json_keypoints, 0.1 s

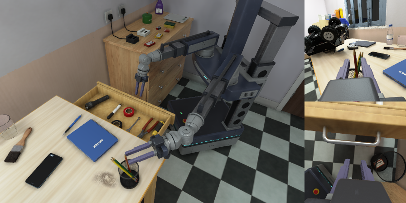R 624 77 677, 21 23 -95, 72 -69 0, 26. L 767 664 890, 98 18 -5, 18 -98 0, 26. Camera 798 1034 1523, -20 -70 -69, -97 24 4
{"right": {"points": [598.8, 49.9, 790.5, 607.8, 93.2, 676.6, 640.8, 61.5, 676.4]}, "left": {"points": [649.5, 643.3, 896.3, 771.5, 641.8, 890.4, 763.4, 687.1, 890.6]}}

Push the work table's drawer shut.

{"right": {"points": [598.7, 49.8, 790.6, 607.7, 93.1, 676.8, 640.8, 61.4, 676.5]}, "left": {"points": [649.5, 643.2, 896.1, 771.5, 641.6, 890.2, 763.3, 687.2, 890.3]}}
